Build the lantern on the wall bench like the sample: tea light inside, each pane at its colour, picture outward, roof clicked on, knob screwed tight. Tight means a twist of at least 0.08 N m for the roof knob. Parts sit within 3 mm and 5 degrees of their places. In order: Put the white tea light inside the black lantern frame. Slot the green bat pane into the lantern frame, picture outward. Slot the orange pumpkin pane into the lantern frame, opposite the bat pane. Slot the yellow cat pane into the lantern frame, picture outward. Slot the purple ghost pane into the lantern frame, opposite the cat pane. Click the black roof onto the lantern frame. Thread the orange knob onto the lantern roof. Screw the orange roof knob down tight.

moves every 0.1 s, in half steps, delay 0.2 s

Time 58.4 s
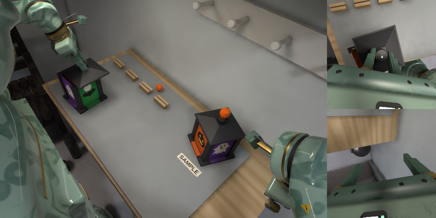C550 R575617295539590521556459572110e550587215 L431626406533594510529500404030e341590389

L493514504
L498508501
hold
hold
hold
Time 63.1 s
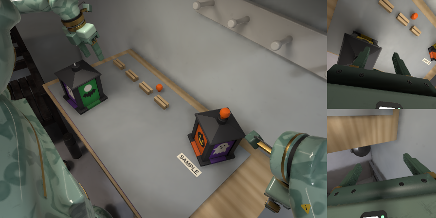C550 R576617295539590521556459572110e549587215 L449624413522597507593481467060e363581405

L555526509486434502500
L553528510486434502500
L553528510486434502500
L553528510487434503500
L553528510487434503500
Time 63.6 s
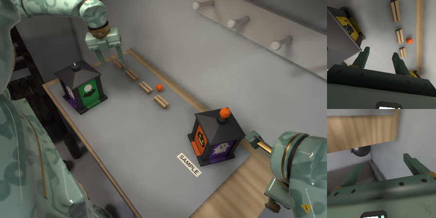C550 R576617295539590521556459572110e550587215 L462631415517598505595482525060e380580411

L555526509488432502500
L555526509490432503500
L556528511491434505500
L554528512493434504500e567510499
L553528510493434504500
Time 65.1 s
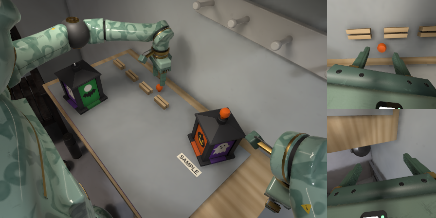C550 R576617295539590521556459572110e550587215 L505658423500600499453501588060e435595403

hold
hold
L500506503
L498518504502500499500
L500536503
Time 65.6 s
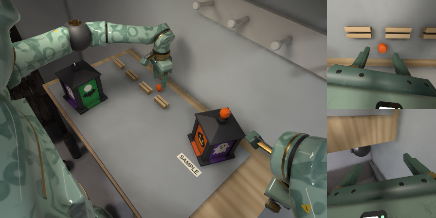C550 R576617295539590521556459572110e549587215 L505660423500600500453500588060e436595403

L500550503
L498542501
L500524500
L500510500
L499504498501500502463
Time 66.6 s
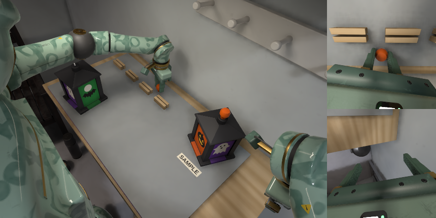C550 R576617295539590521556459572110e549587215 L505670424500600501453499588030e437601401

L493468498499506498500
L468444493499524498500
L440426488500542500500
L422428485500556500500
L412434482498564501500
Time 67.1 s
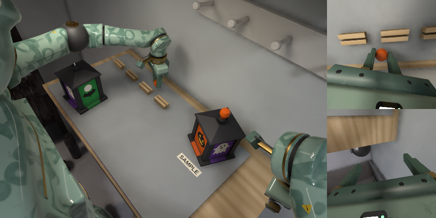C550 R576617295539590521556459572110e549587215 L498659423501600501469499595030e427595407

L408438481498568501500
L408438481498570501500
L408440481498568501500
L408440481498568501500
L408440481498568501500
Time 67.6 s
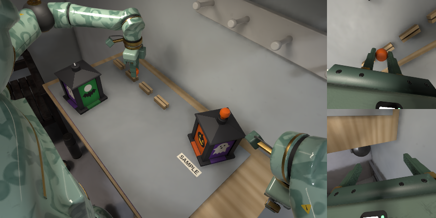C550 R576617295539590521556459572110e549587214 L474641418502600501532499595030e400583413

L408440481498568501500
L411440481498568501500
L409438482500570503500
L408442481500570503500
L411450481498568501500
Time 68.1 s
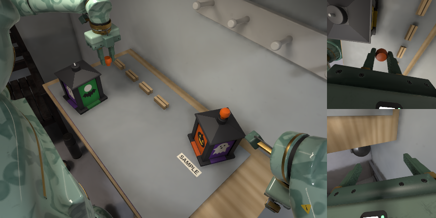C550 R576617295539590521556459572110e549587214 L447623413501600500586499550030e376577410

L409464482498568501500
L413482484498564501500
L437500487500546500500
L467510491500526500500
L486506496498512501500
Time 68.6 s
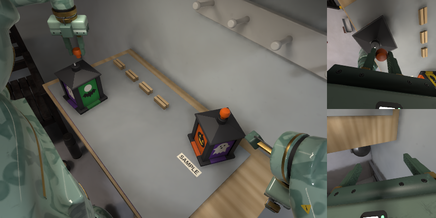C550 R575617295539590521556459572110e549587214 L426618409501600500600499500030e356581401

L496502498
hold
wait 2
L499502498503500500500
L496506495506500500500
L496508495504500499500
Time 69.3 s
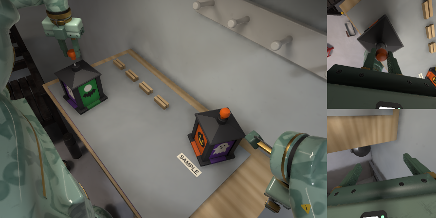C550 R576617295539590521556459572110e549587215 L425619408500600500600500497030e355582400

L497508497
L499510498
L500512500
L499510498
L499510498
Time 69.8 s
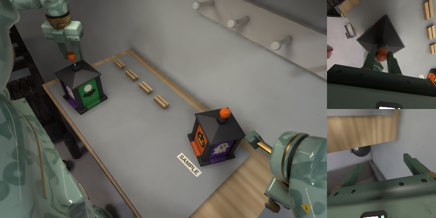C550 R576617295539590521556459572110e549587215 L425621408501600502600499496030e354583400

L500510500
L500510500
L499510498
hold
hold
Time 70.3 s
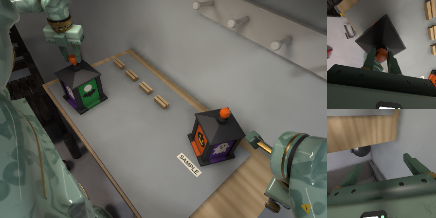C550 R576617295539590521556459572110e549587215 L425624408501600502600499496030e353583399

hold
L499502498500522500500
L499502498501564502500
L499500498500592500500
L497500500500602500500
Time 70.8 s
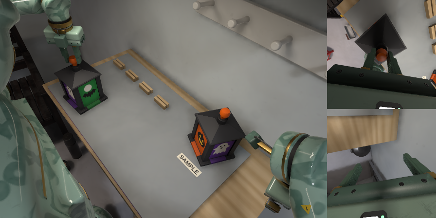C550 R576617295539590521556459572110e549587215 L425624408500600502597500474030e354583400

L497502500501602502500
L499502498501600502500
L499500498501600502500
L499500498501600502500
L500502500501602502500
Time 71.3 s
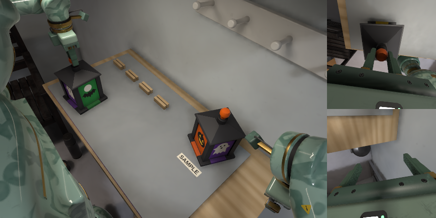C550 R576617295539590521556459572110e549587215 L425624408501600502534501406030e353584399

L498502501501600502500
L498502501503600500500
L500502500503600500500
L500502500503600500500
L500500500503600500500
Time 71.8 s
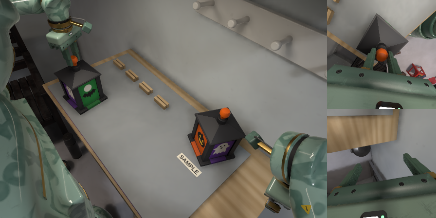C550 R576617295539590521556459572110e549587215 L425625408501600501441501419030e353584399

L500502500503602500500
L500502500500602500500
L500500500500600500500
L499500498500600500500
L499502498500578500500
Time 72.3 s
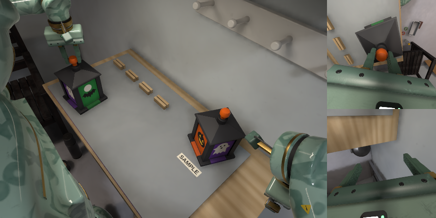C550 R576617295539590521556459572110e549587215 L425625408500600501400500493030e354584400

L499502498500538500500
hold
hold
L500500500500500500500
hold
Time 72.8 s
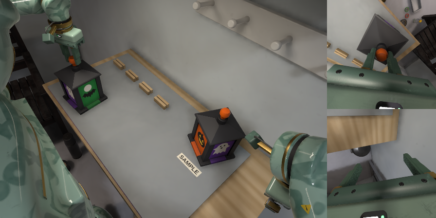C550 R576617295539590521556459572110e549587215 L425625408500600501407500538030e353584400

hold
hold
L499500498500498500511
L497498500500490500500
L498498501500452500500
L500500500500414500500
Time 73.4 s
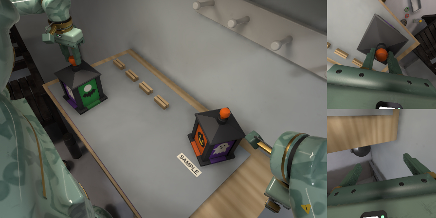C550 R576617295539590521556459572110e549587215 L425625407500600501407500536041e353584399

L499500498500398500500
L499498498500398500500
L500498500500396500500
L500500500500396500500
L499500498500398500500
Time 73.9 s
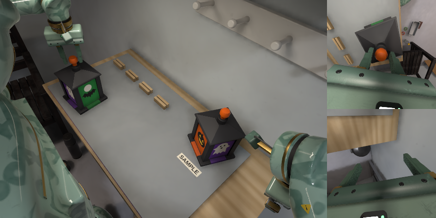C550 R576617295539590521556459572110e549587215 L425624408500600501416500446041e354584400

L499500498500396500500
L499500498500394500500
L500500500499396498500
L500498500499398498500
L500498500500396500500
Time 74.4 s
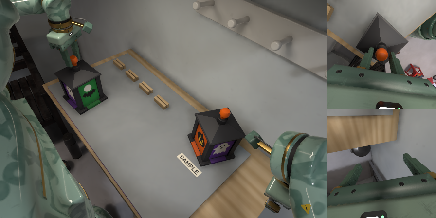C550 R576617295539590521556459572110e549587215 L425625408500600500500500400041e354584400

L500500500500396500500
L499500498500396500500
L499498498500396500500
L500498500500396500500
L500500500500396500500
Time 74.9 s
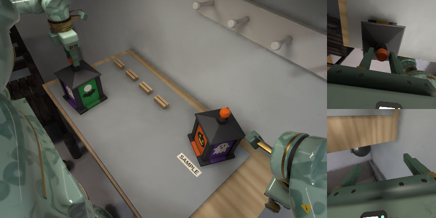C550 R576617295539590521556459572110e549587215 L425625408501600500584499446041e353584399

L500500500500396500500
L500500500500398500500
L499500498500396500500
L499500498500396500500
L500498500500396500500
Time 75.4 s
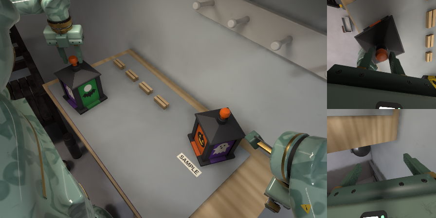C550 R576617295539590521556459572110e549587215 L425625408501600501591498541041e353584399

L500498500499396498500
L499500498499396498500
L499500498498396501500
L500500500498402501500
L500498500500440500500
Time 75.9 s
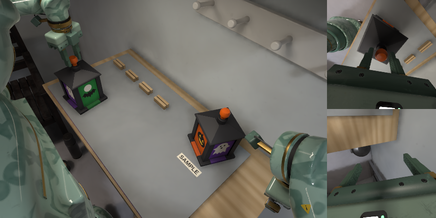C550 R575617295539590521556459572110e549587215 L425625408501600501514498599041e353584399

L499498498500478500482
hold
L500500500500510500500
L500502500500548500500
L500502500500584500492
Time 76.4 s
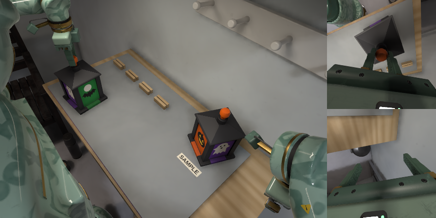C550 R576617295539590521556459572110e549587215 L425625408500600501490499599030e354584400

L500502500500602500500
L499502498500606500500
L499504498500606500500
L499504498500604500500
L499504498500604500500
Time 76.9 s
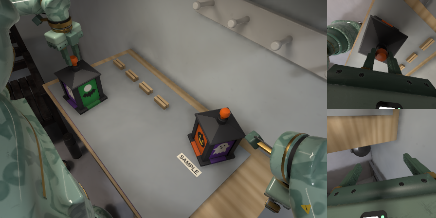C550 R576617295539590521556459572110e549587215 L425625408501600501565498576030e353584399

L499504498500606500500
L499504498500606500500
L499504498500604500500
L499504498500604500500
L499504498500606500500
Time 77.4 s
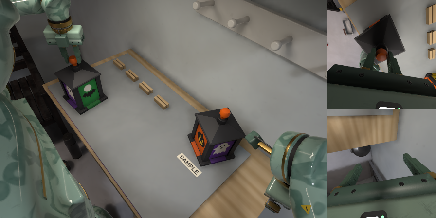C550 R576617295539590521556459572110e549587215 L425625408501600500599499486030e353585400

L499504498500606500500
L499504498500606500500
L499504498500604500500
L499504498502606499500
L497504500502606499500
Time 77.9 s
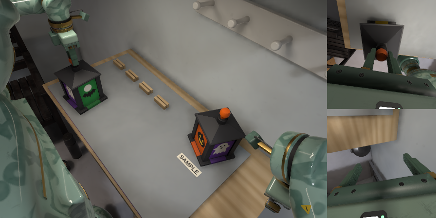C550 R576617295539590521556459572110e549587215 L425625408500600500533500406030e354585400

L497504500500606500500
L497504500501604502500
L497504500501606502500
L497504500500606500500
L497504500502602499500
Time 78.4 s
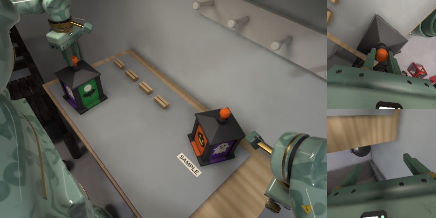C550 R576617295539590521556459572110e549587214 L425625407500600500438500421030e354585400

L497504500502574499500
L498504501500550500500
L498504501500538500500
L498504501502536499500
L498504501502536499500
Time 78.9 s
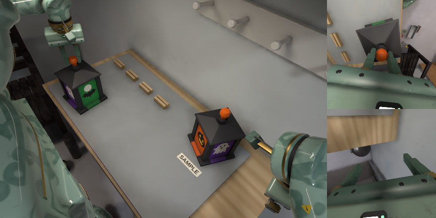C550 R576617295539590521556459572110e549587215 L425625407500600501403500475030e354585400

L498504501502540499500
L498504501502564499500
L498504501502584499500
L498504501500558500500
L500504500500520500500
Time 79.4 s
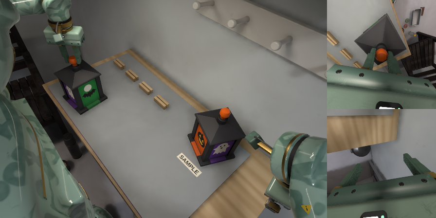C550 R576617295539590521556459572110e549587215 L425625407500600501404500528030e354585400

hold
hold
L500500500
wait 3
L500500500500498500511
L500502500500490500500
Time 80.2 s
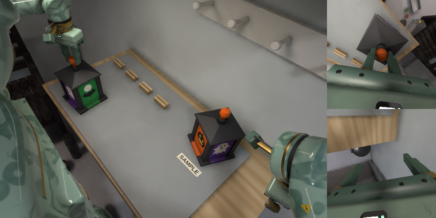C550 R575617295539590521556459572110e549587215 L425625407500600501407499536030e354585400

L500502500502454499500
L499500498502416499500
L497498500500400500500
L498498501499396498500
L500500500500396497500
